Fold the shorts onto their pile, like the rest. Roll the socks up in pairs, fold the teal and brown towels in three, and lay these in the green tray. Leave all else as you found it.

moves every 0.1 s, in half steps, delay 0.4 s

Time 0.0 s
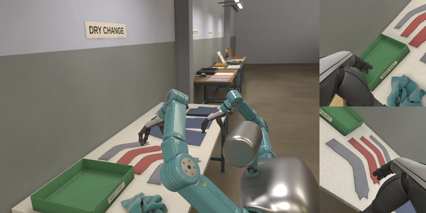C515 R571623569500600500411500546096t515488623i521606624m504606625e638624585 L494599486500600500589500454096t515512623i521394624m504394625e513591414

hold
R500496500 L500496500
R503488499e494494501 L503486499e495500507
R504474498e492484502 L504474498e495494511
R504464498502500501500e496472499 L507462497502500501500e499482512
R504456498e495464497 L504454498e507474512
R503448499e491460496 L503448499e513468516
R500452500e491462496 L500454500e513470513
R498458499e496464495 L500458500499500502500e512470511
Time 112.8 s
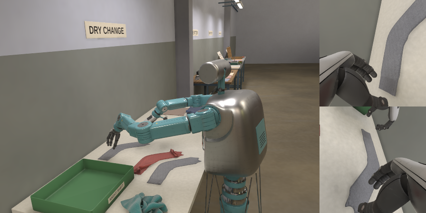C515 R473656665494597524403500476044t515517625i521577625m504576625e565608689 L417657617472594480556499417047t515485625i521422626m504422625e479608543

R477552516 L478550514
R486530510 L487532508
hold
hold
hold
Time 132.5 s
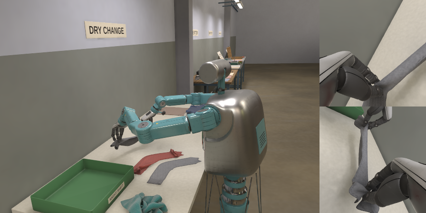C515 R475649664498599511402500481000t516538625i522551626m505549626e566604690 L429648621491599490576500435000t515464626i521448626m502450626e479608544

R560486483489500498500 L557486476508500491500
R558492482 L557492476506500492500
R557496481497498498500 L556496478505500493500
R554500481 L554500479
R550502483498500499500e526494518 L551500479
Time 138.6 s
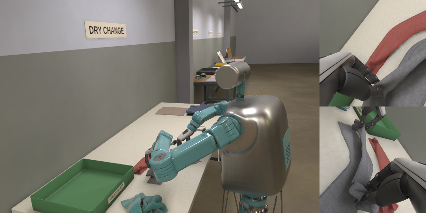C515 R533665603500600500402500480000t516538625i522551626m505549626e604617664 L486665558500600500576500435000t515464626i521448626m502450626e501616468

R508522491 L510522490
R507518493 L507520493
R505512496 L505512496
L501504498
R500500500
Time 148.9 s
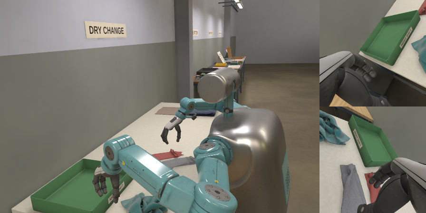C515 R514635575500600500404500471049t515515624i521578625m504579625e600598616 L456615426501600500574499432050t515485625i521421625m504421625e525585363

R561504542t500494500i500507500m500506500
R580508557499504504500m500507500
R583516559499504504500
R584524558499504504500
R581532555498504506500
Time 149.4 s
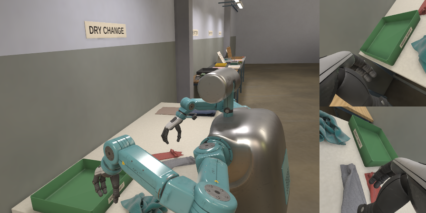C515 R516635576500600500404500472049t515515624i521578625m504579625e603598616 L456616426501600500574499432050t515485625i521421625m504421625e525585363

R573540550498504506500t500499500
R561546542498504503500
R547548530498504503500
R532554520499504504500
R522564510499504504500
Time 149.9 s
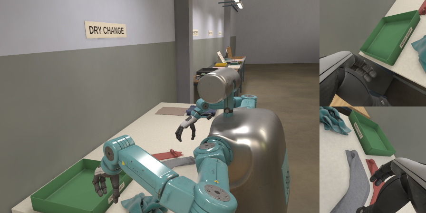C515 R537640591495600499403495475061t515509624i521585625m504586625e634594609 L456615426501600500574499432050t515485625i521421625m504421625e525585363

R515574506499504504500
R509574504499502504500
R506566502
R502540501499502502500
R500514500
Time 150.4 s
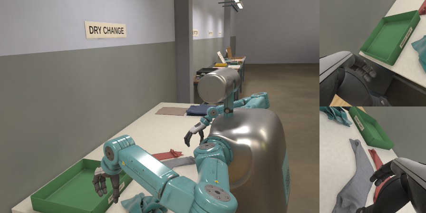C515 R548652598491600498403491478062t515508624i521585625m504586625e645590602 L456615425501600500574499432050t515485625i521421625m504421625e525585363

R500502500500500500500
hold
hold
R496508499501500498500t500504500i500498500m500497500
R490518500t500505500m500499500
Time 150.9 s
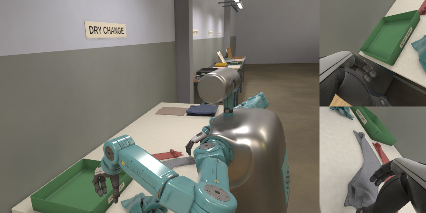C515 R550667599488599497403487481062t515508624i521585625m504586625e643592603 L456615426501600500574499432050t515485625i521421625m504421625e525585363

R488524504502502497500t501514499i500492499m500496499
R488526504t500502500i500499500m500499500
R487524501501502496500t500498500i501500500m500498500
R489522502i500502500
R493512503
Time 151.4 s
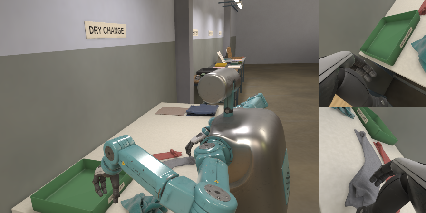C515 R549669599489599498403488480058t515511624i521584625m504584625e642593604 L456615425501600500574499432050t515485625i521421625m504421625e525585363

hold
R500500500
hold
hold
R500502500
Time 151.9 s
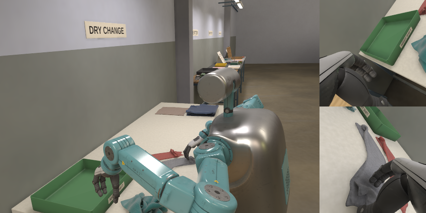C515 R546675600492600498402491482054t515513624i521582625m504582625e637596607 L456615426501600500574499432050t515485625i521421625m504421625e525585363

R500504500
R500506500
R500506500
R500506500
hold
R500504500
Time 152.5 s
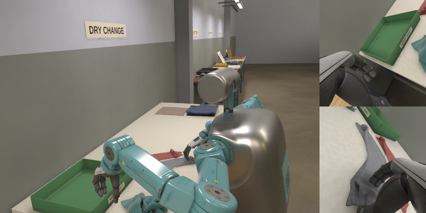C515 R546676600491600499402491481054t515512624i521582625m504582625e637596607 L456615426501600500574499432050t515485625i521421625m504421625e525585363

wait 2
Rt500506500i500495500m500495500
hold
Ri500495500m500495500
Rt500505500i500495500m500495500
Rm500495500
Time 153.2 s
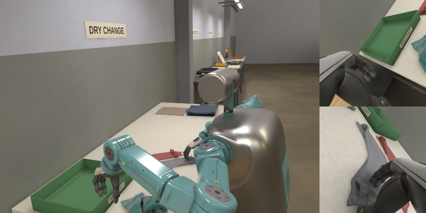C515 R546676600492600499402492482054t515512624i521582625m504582625e636596607 L456615425501600500574499432050t515485625i521421625m504421625e525585363

Rt500504500i500496500m500495500
R499504502t500504500i500496500m500495500
Rt500504500i500496500m500495500
Rt500505500i500496500m500495500
Rt500505500i500496500m500495500
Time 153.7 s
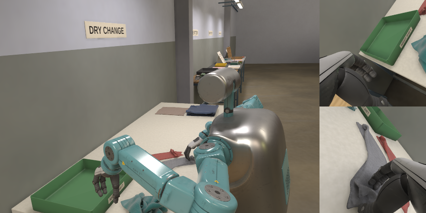C515 R546676600492600499402492482042t515517624i521574625m504573625e636596607 L456615425501600500574499432050t515485625i521421625m504421625e525585363

R500506500t500505500i500496500m500495500
Rt500505500i500496500m500495500
R500504500t500505500i500496500m500495500
Rt500506500i500496500m500495500
Rt500506500i501496500m500495500
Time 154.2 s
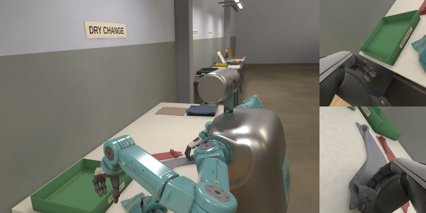C515 R546676600492600499402492482032t515520624i521568625m505566625e636596607 L456615425501600500574499432050t515485625i521421625m504421625e525585363

R500506500t500506500i501496500m500494500
Rt500506500i500496501m500494500
Rt500506500i500496501m500494500
Rt500506500i500495500m500494500
Rt500506499i500493499m500494499
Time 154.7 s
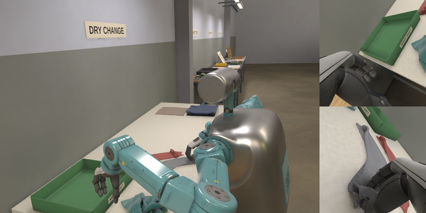C515 R546676600491600499402491482020t515526625i521561625m505559626e636597607 L456615425501600500574499432050t515485625i521421625m504421625e525585363

Rt500507499i500494499m500494499
Ri500495500m500499500
Rt499506500i500496500
Rt499501500i500495499
Rt500512496i499492497m500495498
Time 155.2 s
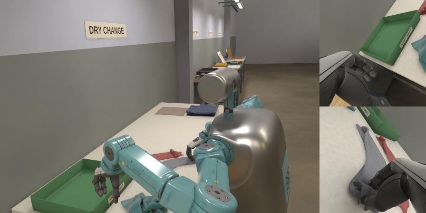C515 R546676600491600499402491481005t516533625i521553625m505552626e636597607 L456615425501600500574499432050t515485625i521421625m504421625e525585363

Rt502524491i498485494m500490496
Rt503532486i497481490m500488494
hold
Ri498481491m502490495
hold
hold
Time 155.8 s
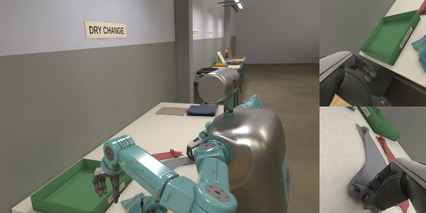C515 R546676600491600499402491482001t516534625i521550625m504551626e636597607 L456615425501600500574499432050t515485625i521421625m504421625e525585363

Rt503532486i498480490m503490495
R502508501
hold
R502506501
Rt503533486
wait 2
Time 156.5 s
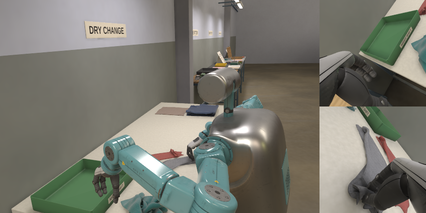C515 R546676600491600499402491481000t515534625i521549625m502548625e636597607 L456615425501600500574499432050t515485625i521421625m504421625e525585363

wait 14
R498498499501500491500
R496490499502502482500
R489484498504502476500
R488480497505500475500
R485482497505500472500
R484486499506500470500
R480488498505500467500
R478490497507500466500
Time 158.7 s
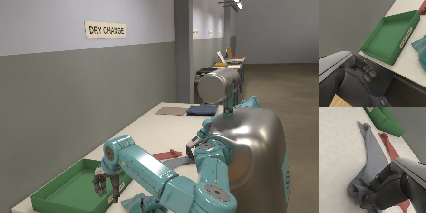C515 R545675600502600500402502482000t515535625i521549625m502548625e634598609 L456615426501600500574499432050t515485625i521421625m504421625e525585363

R475492495507500466500
R475496495507500466500
R475498495507500466500
R475502495507500466500
R475508495507500466500
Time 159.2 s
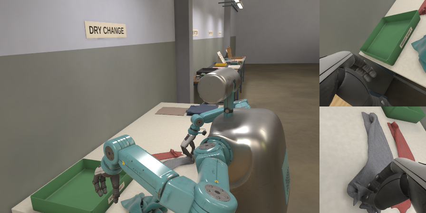C515 R542671599529595505406530483000t515535625i521549625m502547625e619603614 L456615426501600500574499432050t515485625i521421625m504421625e525585363

R475510495507500468500
R476512496508500471500
R479514495505500475500
R479516495504500476500
R483516496504500481500
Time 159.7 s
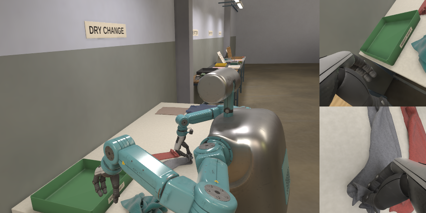C515 R536670598558581510420558485000t515534625i521549625m502547625e596608615 L456615426501600500574499432050t515485625i521421625m504421625e525585363

R489510498502500489500
hold
hold
hold
hold
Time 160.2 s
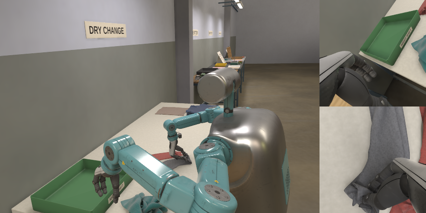C515 R531673597574566513435575488000t515534625i521549625m502547625e579611611 L456615426501600500574499432050t515485625i521421625m504421625e525585363

R503498499t503530488i498483492m502493496
Rt501516494i499497498m502502499
R503496502t500499498i500512500m501514501
R503496502t500493499i500517500m501517500
R504496501t500490500i500515499m501517500
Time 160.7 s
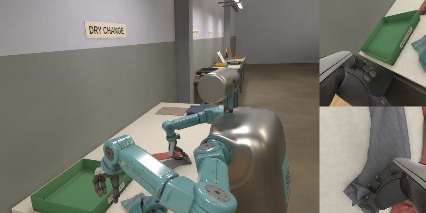C515 R531674597576564513437577489000t515534625i521549625m502547625e578611611 L456615426501600500574499432050t515485625i521421625m504421625e525585363

R503496499i500510500m501509500
R503496499t500497500i500503500m501506500
R503498499m501504501
R503498502
R503496502i500499500
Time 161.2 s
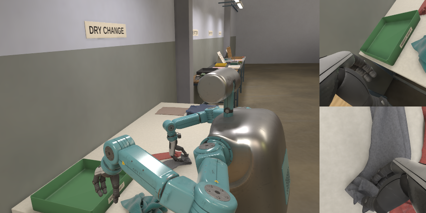C515 R532673597575564513437577489018t515530624i521564625m504563625e579611611 L456615426501600500574499432050t515485625i521421625m504421625e525585363

Rm500502501
Rm499501501
hold
Rm499499500
hold
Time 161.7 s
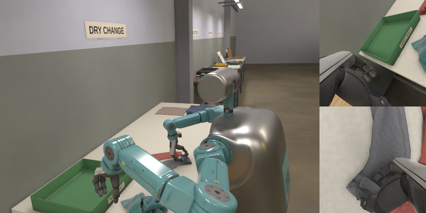C515 R533671597575564513437577489025t515527624i521567625m505568625e580610611 L456615426501600500574499432050t515485625i521421625m504421625e525585363

Rm500499500
Rm500499500
R498500499
R488500497e485494497
R475500495
R467500495
R466498493
R467496495
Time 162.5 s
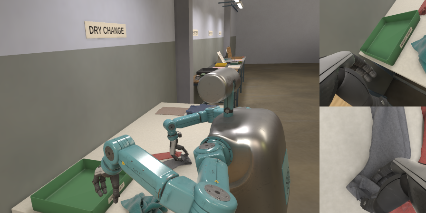C515 R532672597576564513437577489025t515527624i521566625m504567626e579610611 L456615426501600500574499432050t515485625i521421625m504421625e525585363

R468494493501498503500
R470482494499498509500
R473466494497500515500
R481458496496500519500
R489458498496498524500
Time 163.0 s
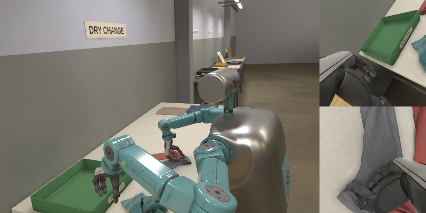C515 R524671596576564513437577489025t515527624i521566625m504567626e572610609 L456615426501600500574499432050t515485625i521421625m504421625e525585363

R497462501495500528500
R504468501494500530500
R511472502493500532500
R515474503493500532500
R519476504493500532500
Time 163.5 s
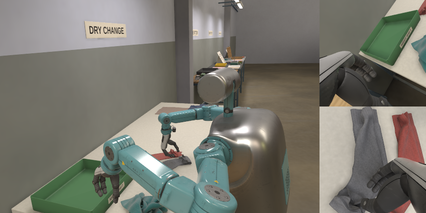C515 R518662594563576512425565486025t515527624i521566625m504567626e573607610 L456615426501600500574499432050t515485625i521421625m504421625e525585363

R524480504493500532500
R525482505494500530500
R527486506494500527500
R532490507495500525500
R534492507494500523500
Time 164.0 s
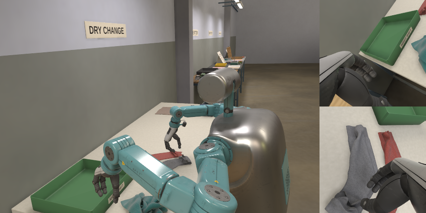C515 R520656595538592508410539483025t515527624i521566625m504567626e591605615 L456615426501600500574499432050t515485625i521421625m504421625e525585363

R533494505495500521500
R528496505496500517500
R519500504498500511500
hold
hold
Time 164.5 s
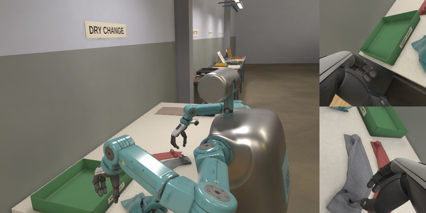C515 R528653596515599503403516482025t515527624i521566625m504567626e612602615 L456615426501600500574499432050t515485625i521421625m504421625e525585363

hold
R503510502499500504500t500494500i500507500m500507499
R509522504497500512500t500488500i500512500m500512499
R514530505496498517500t500484500i500517500m500515500
R515534503495498518500t500487500i500513500m500513500
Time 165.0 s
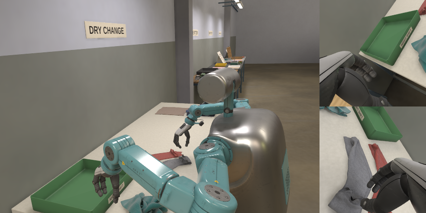C515 R531653597509600502402509481025t515527624i521566625m504567626e621600613 L456615426501600500574499432050t515485625i521421625m504421625e525585363

R512540503495498521500
R512542503495498521500
R509544504496498517500
R506542502498498511500
R502542501
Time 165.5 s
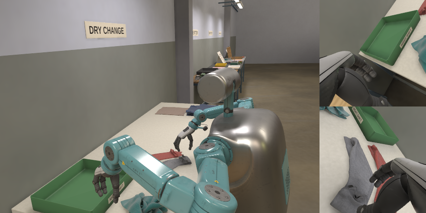C515 R533659597496600499402496480058t515511624i521584625m504583625e627599611 L456615426501600500574499432050t515485625i521421625m504421625e525585363

R500538500
R500534500
R500528500
R500516500
hold
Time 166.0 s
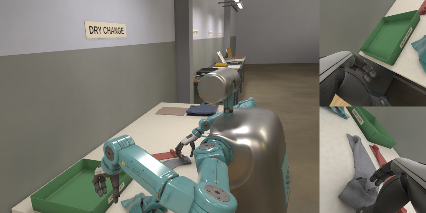C515 R534671598485599496403485479062t515509624i521585625m504586625e631600610 L456615426501600500574499432050t515485625i521421625m504421625e525585363

hold
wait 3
R500498500
hold
hold
hold
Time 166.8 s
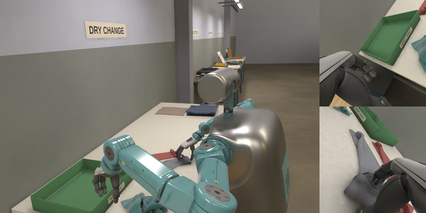C515 R534675598486599496403485479062t515509624i521585625m504586625e629602610 L456615426501600500574499432050t515485625i521421625m504421625e525585363

Rt500507500i500494500m500495500
Rt500513500i500488500m500489500
Rt500513500i500488500m500488500
Rt500510500i500490500m500489500
Rt500504500i500497500m500499500
Rt500498500m500499500
Rt500499500i501500500
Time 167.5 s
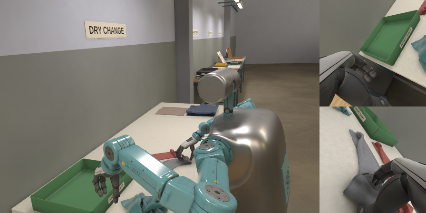C515 R534675598486599496403485479051t515514624i521579625m504581625e629602610 L456615426501600500574499432050t515485625i521421625m504421625e525585363

Rt501510498i500493499m500495499
Rt500501500i500498500m500498500
Rt500505500i500497500m500498500
Rt500511497i500493498m500496499
Rt501512497
Rt501508498i500494499
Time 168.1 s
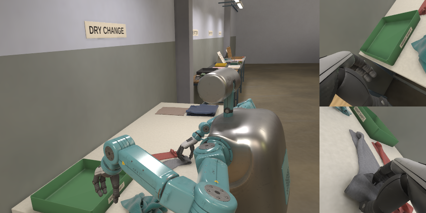C515 R534675598486599496403485479033t515523624i521570625m504572625e629602610 L456615426501600500574499432050t515485625i521421625m504421625e525585363

R500502500t500499501i500500501m500499501
Rt499496502i500502501
Rt499496502
Rm500499500
R500502500t500498501i500500501
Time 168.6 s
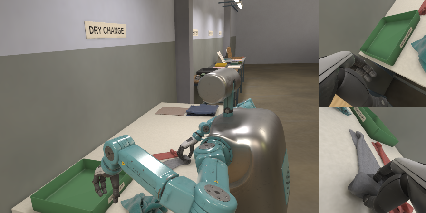C515 R534675598486599496403485479014t516535621i521562623m504567624e629602610 L456615426501600500574499432050t515485625i521421625m504421625e525585363

hold
Rt500499500
Rm500499500
hold
R500502500
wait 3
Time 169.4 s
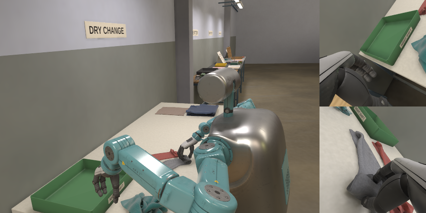C515 R534676598486599496403485479019t515530624i521564625m504565625e629602610 L456615426501600500574499432050t515485625i521421625m504421625e525585363

R498498499502498494500t500499500
R494496498505498486500
R492496497505498479500
R493494500506500477500
R493494500507498476500
R491494499507498476500
R491496499505498475500e454506510
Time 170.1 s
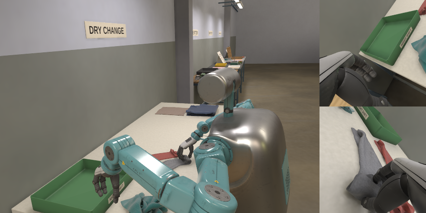C515 R534675598492600498403492478020t515529624i521564625m504565625e627603611 L456615426501600500574499432050t515485625i521421625m504421625e525585363

R491496499506498473500
R489494498508498471500
R491496496508498471500
R489496498508498471500t500497500i500504500m500503500
R489496498508498471500t500495500i500506500m500504500
